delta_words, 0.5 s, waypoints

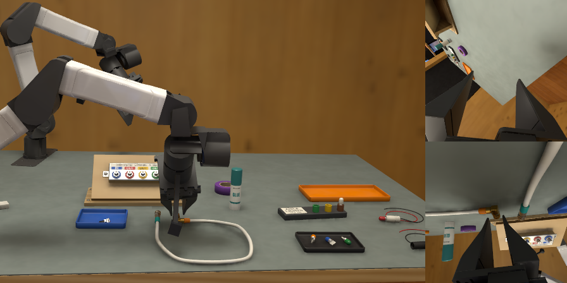R -54 406 1057, -7 71 70, -98 7 -16, 22. L -240 311 1556, 58 69 -43, -2 54 84, 75. Camera 1255, 1 23 97, 100 -5 0

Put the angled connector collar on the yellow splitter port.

R left 2 down 11 away 10 tipaway 0 close 6 L right 0
